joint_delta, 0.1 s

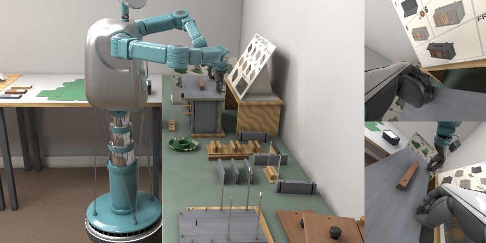R joints 93 40 -94 88 108 -54 -34, 513 -126 227, 0 -2 -100, 25 97 -2, 19, tips 15 30 124, 24 64 125, 6 64 125. L joints 108 17 -114 98 69 -91 127, 513 121 227, 1 1 -100, -71 -71 -1, 18, tips 16 -29 124, 24 -62 125, 6 -63 125. Torso joints 377. Base. Camera 238 -2033 788, 5 93 -36, 100 -4 2

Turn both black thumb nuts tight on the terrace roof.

R541533445607314581852485t503529489i498487496m500486494 L525566480579433613359485t502473490i497516494m500513494 T497 B500500500
